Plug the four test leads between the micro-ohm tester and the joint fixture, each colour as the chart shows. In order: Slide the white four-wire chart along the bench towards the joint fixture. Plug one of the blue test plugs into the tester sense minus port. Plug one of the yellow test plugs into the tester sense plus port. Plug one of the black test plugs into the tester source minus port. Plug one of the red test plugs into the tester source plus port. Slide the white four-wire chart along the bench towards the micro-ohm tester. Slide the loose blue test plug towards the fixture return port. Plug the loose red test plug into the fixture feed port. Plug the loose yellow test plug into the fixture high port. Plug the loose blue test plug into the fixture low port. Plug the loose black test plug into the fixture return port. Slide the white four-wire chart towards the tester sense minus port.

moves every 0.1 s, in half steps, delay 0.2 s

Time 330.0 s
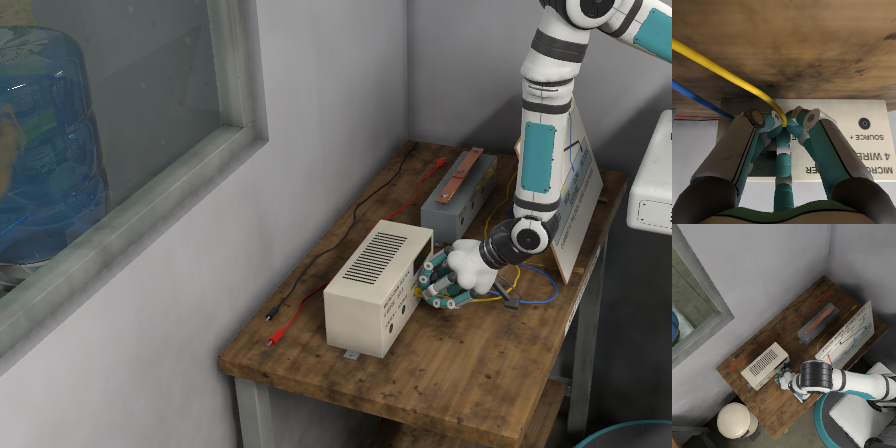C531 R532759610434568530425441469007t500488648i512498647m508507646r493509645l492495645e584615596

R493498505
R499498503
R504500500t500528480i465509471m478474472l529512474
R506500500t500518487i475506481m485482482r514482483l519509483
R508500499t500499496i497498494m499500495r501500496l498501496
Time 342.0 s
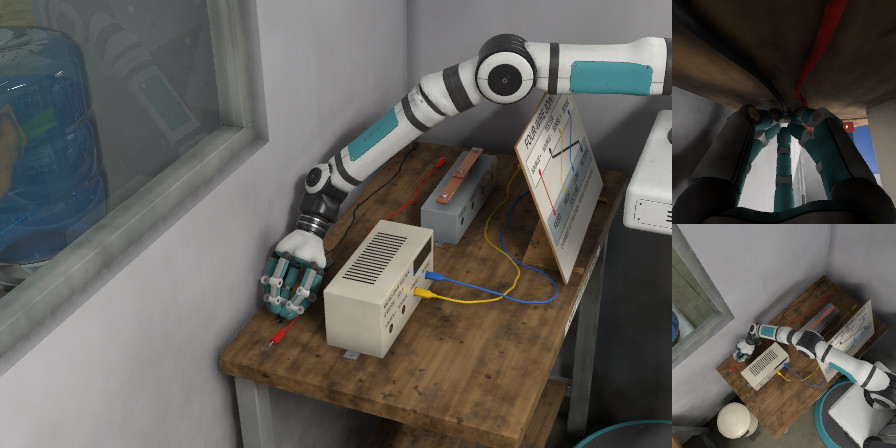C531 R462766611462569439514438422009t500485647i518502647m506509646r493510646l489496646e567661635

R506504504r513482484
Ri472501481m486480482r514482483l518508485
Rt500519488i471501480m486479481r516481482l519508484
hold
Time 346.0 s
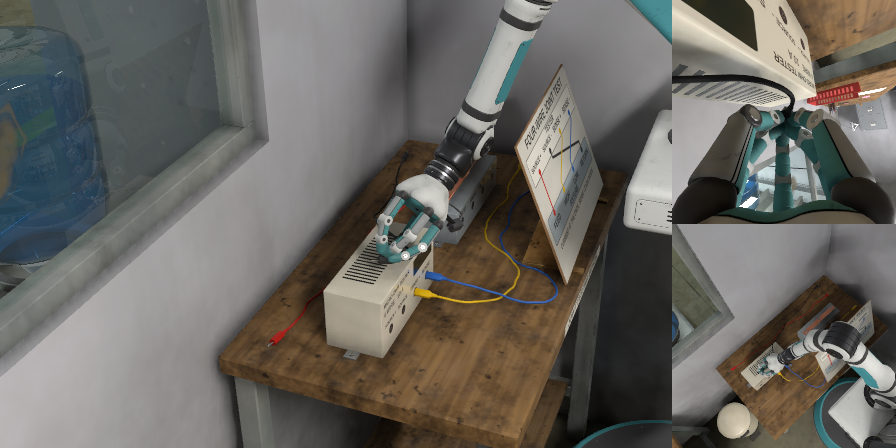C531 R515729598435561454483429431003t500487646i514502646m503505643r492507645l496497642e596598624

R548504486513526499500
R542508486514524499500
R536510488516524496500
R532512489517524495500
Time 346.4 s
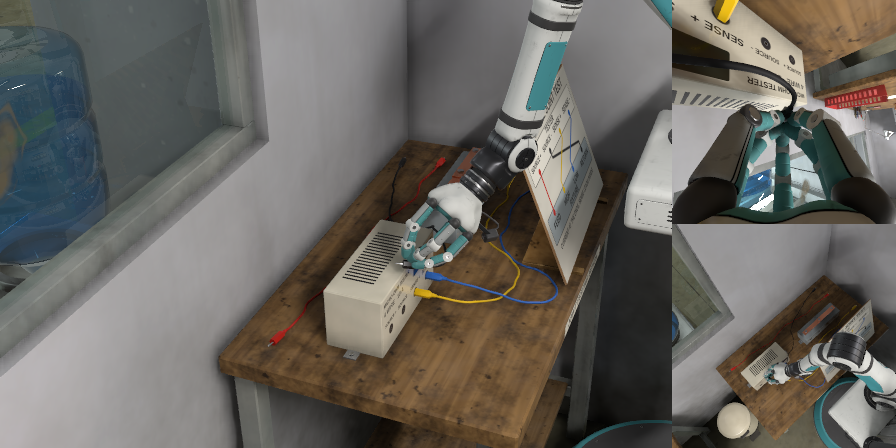C531 R524731596429564470470435430003t500487646i514502646m503505643r492507645l496497642e601594617

R527516492517522495500
R521520494517522493500
R517522495514524492500
R511526496513526490500
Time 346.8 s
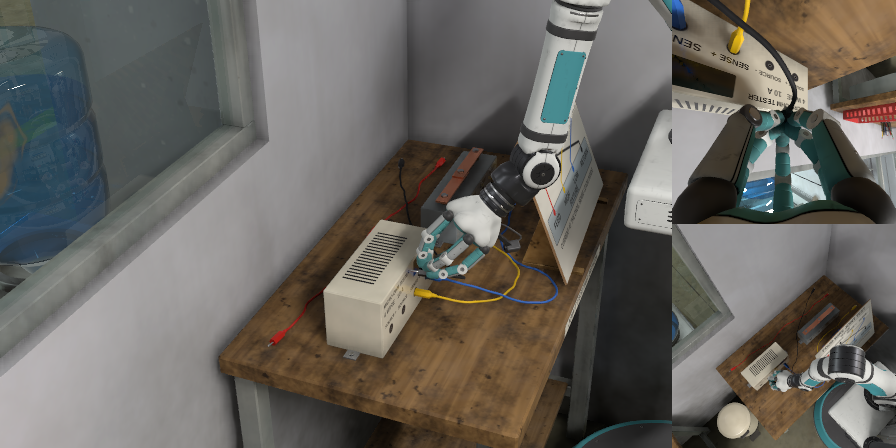C531 R530734594429569491456446429003t500487646i514502646m503505643r492507645l496497642e603593608

R505530496513528489500
R499532498508528488500
R496530501506528489500
R494526502505524490500
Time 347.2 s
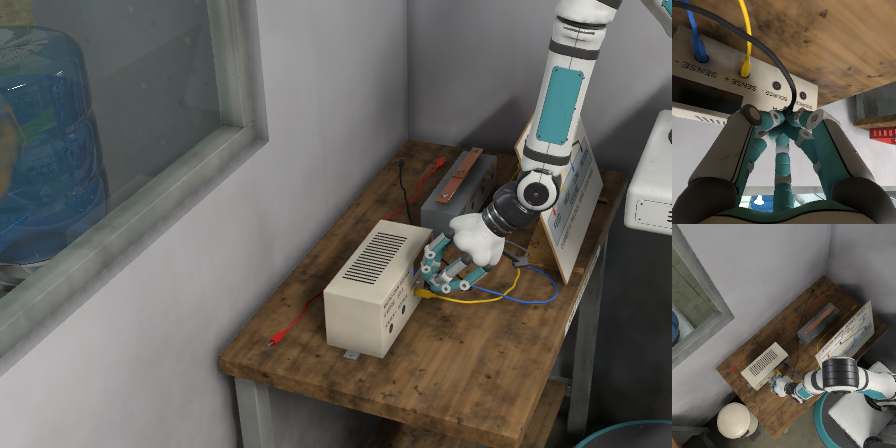C531 R531741593435575511439456434003t500487646i514502646m503505643r492507645l496497642e602596599

R496522500502520493500
R496516501500516496500
R497510503500510496500
R499504503499506498500
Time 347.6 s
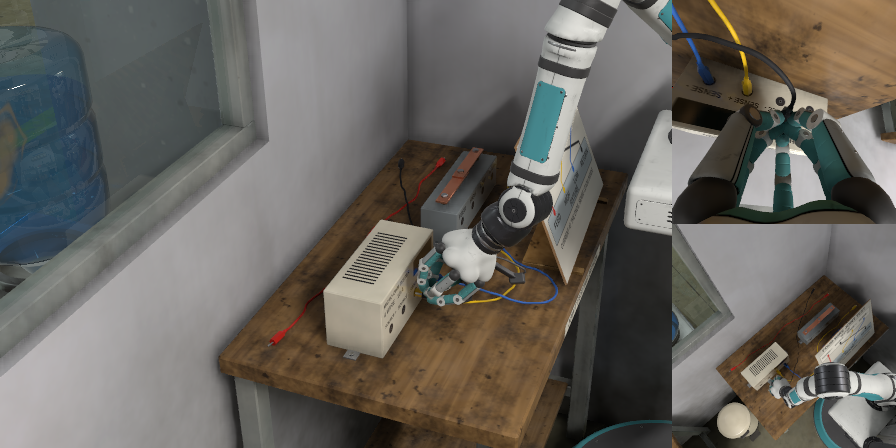C531 R530747593443579524425463445003t500487646i514502646m503505643r492507645l496497642e597602593

hold
hold
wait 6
R499510503503498501500
R495522504506498504500
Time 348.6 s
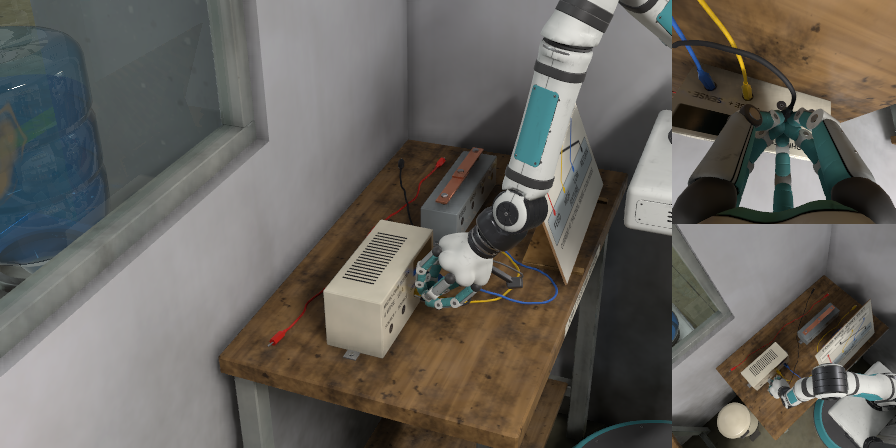C531 R529748594445579525423463447003t500487646i514502646m503505643r492507645l496497642e597603593

R492534507507498506500
R490536508504496505500
R491530506502498506500
R493518505502498506500
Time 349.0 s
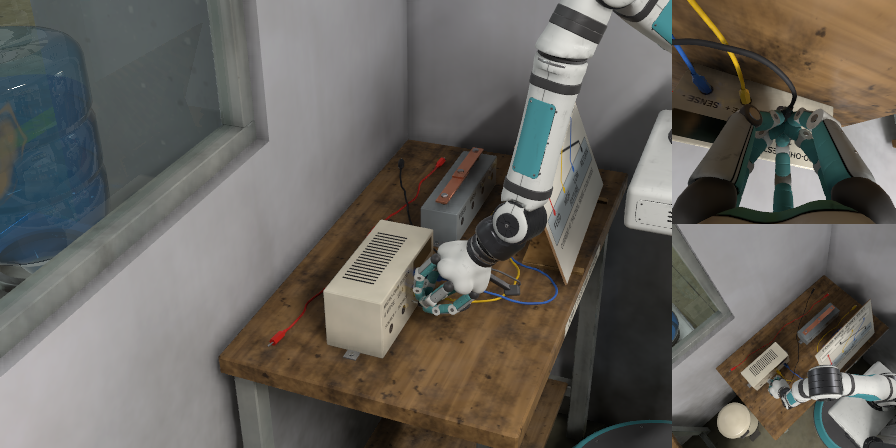C531 R528753594442577527425463445003t500487646i514502646m503505643r492507645l496497642e593607591

R497508503
hold
hold
hold
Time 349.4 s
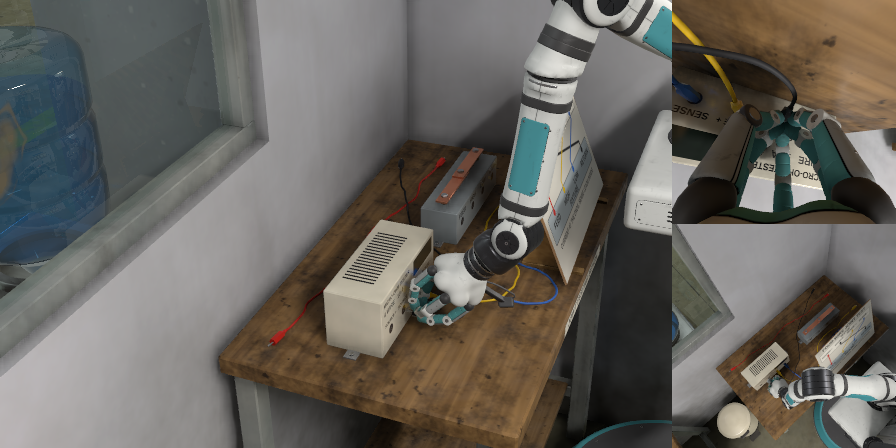C531 R526758595440575528427462443003t500487646i514502646m503505643r492507645l496497642e589612590

R501496502499502496500
R499494503494504491500
R497492503494502490500
R497494503
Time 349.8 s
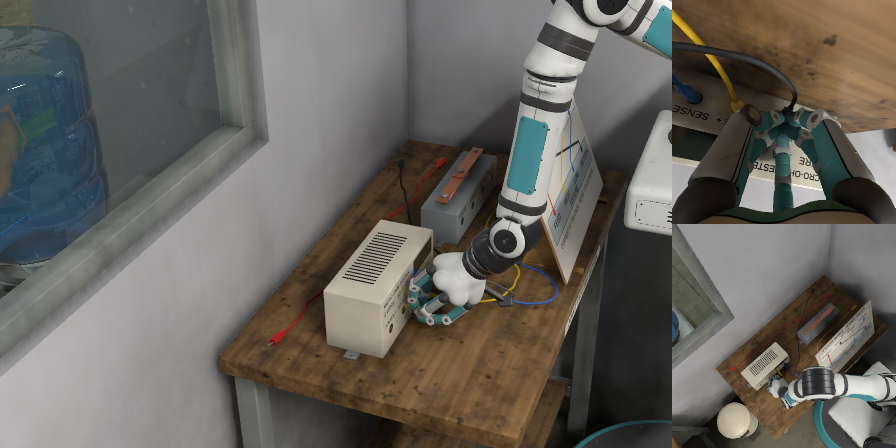C531 R526758596442576528426463444003t500487646i514502646m503505643r492507645l496497642e589612590

R499498503
R499498503
R499498503
R499498503
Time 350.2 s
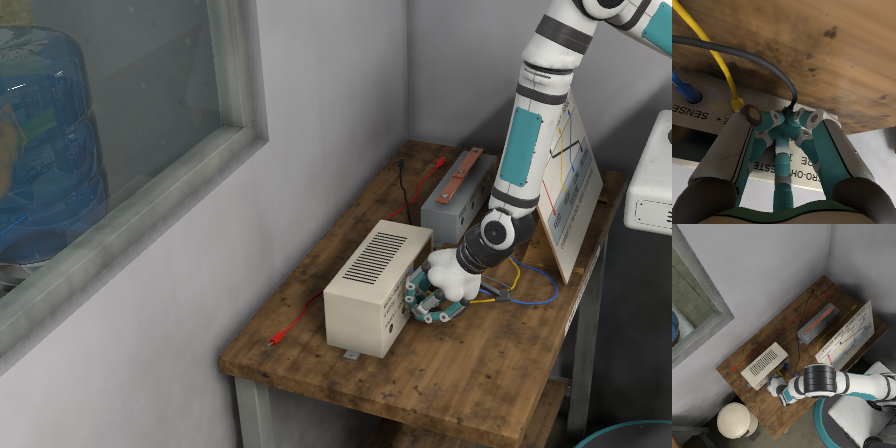C531 R525757596445579526424465445003t500487646i514502646m503505643r492507645l496497642e589611592

R499498503
R499498503
R499498503
hold
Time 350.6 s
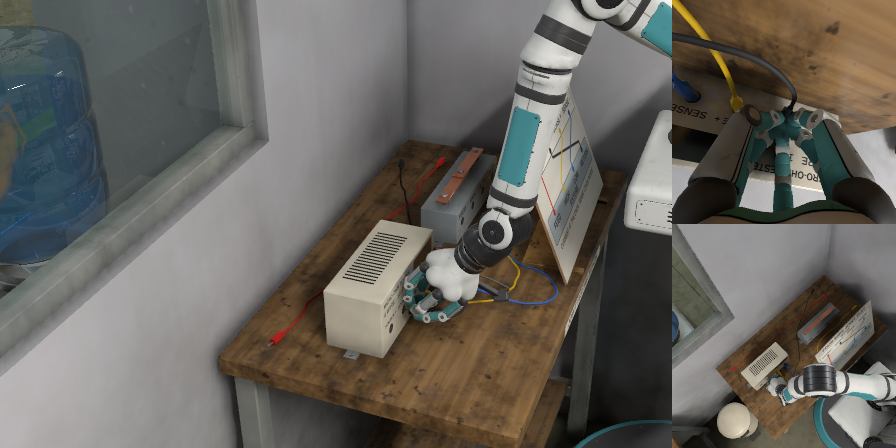C531 R524757596445579526424465445003t500487646i514502646m503505643r492507645l496497642e589611592

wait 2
R501496502497502499500
R501496502495504498500
hold
R501496502499502498500
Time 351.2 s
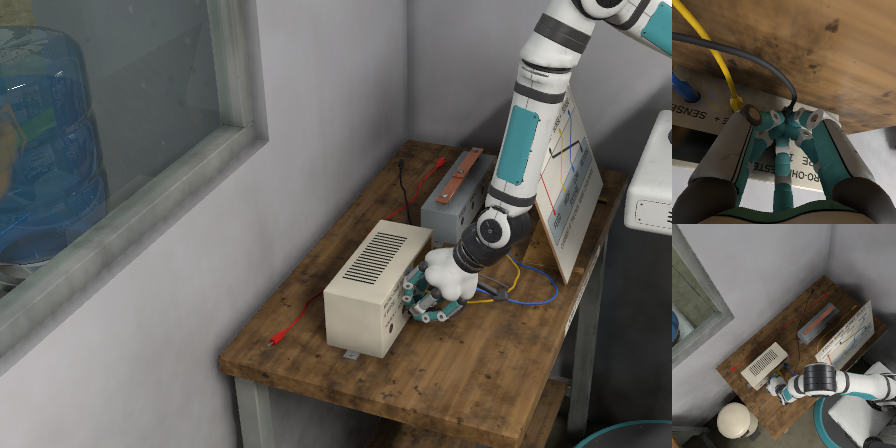C531 R524757596446580525423465446003t500487646i514502646m503505643r492507645l496497642e589611593

hold
R499498503500500500500
hold
R497498503
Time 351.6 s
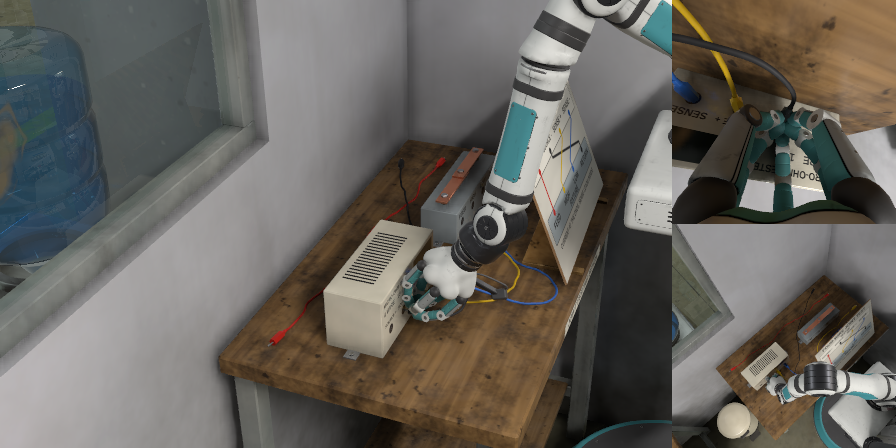C531 R524757596447581525422465448003t500487646i514502646m503505643r493507645l496497642e589610593

R495498504
R495498504
R495498504
hold
hold
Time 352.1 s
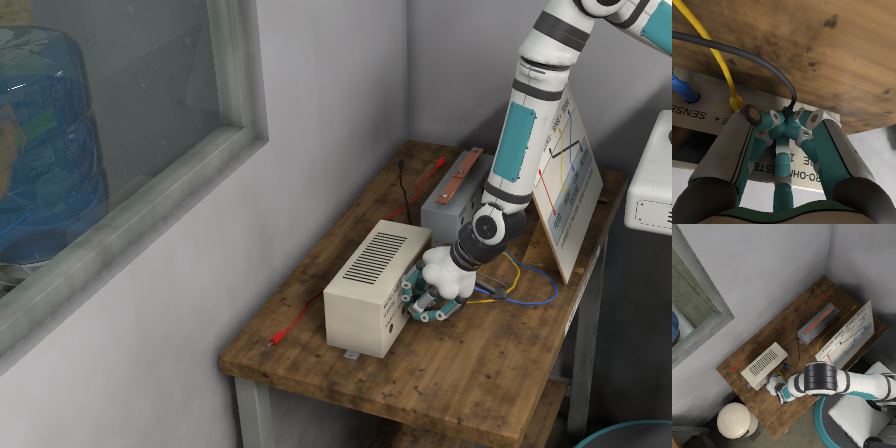C531 R524757596447581525422466447003t500487646i514502647m503505643r493507645l496497642e589610594

hold
R501498502501500504500
R504498500502500506500
R504498500502500506500
R504498500503500507500
R504498500505498507500
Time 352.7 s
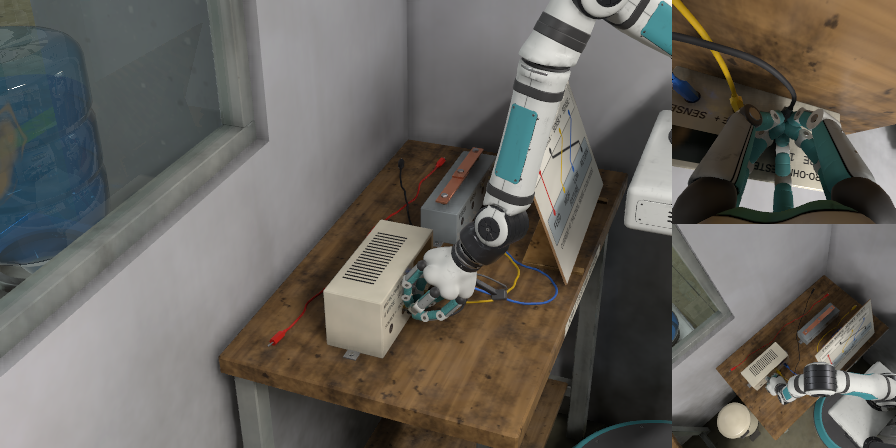C531 R524757596445580526423464447003t500487646i514502646m503505643r493507645l496497642e589611593

R504498500505498507500
R503496501505498507500
R502496499505498507500
hold
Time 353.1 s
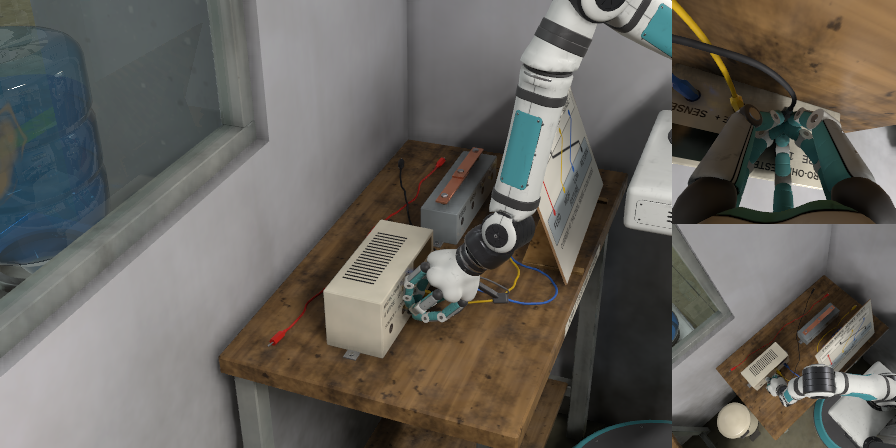C531 R524757596441576528425462445003t500487646i514502647m503505643r493507645l496497642e589612591

R503498501501500504500
R503498501501500504500
R503498501
hold
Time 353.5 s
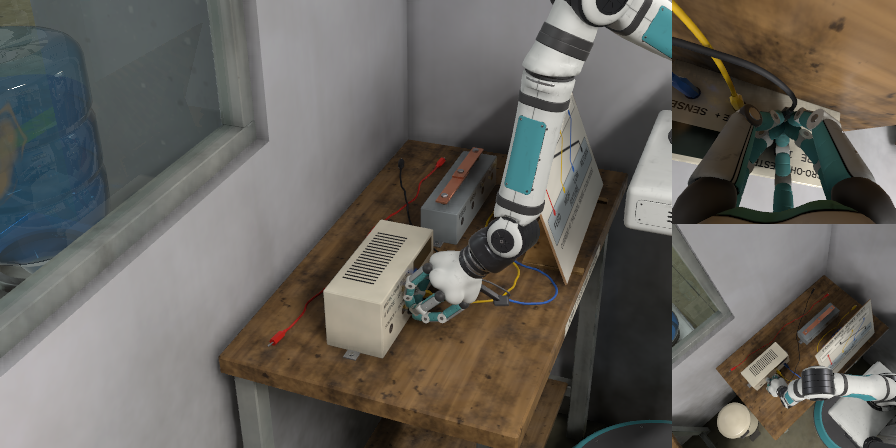C531 R524757596439574528427462444003t500487646i514502647m503505643r493507645l496497642e589612590

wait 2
R503498501501500502500
R503498501501500504500
hold
R501498502
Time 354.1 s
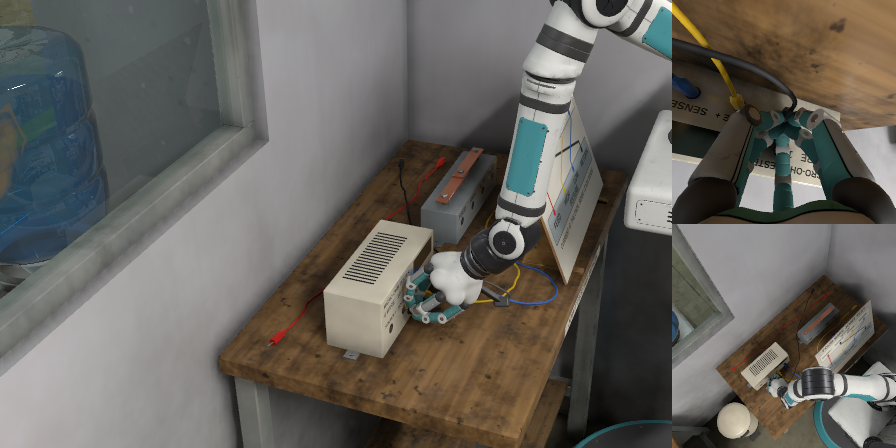C531 R524757596438573529427461443003t500487646i514502647m503505643r493507645l496497642e588613590

R499498503
R497498503
R495496504
R495496504
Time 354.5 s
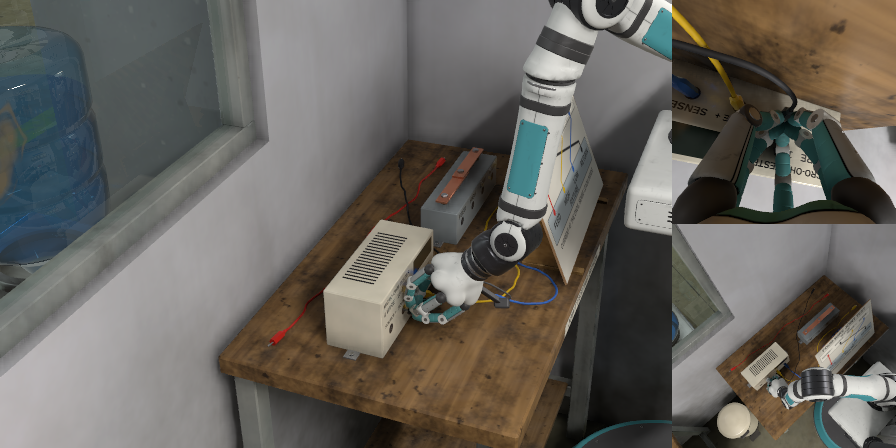C531 R524757596438573529428461443003t500487646i514502647m503505643r493507645l496497642e588613589

R493498505
hold
hold
hold
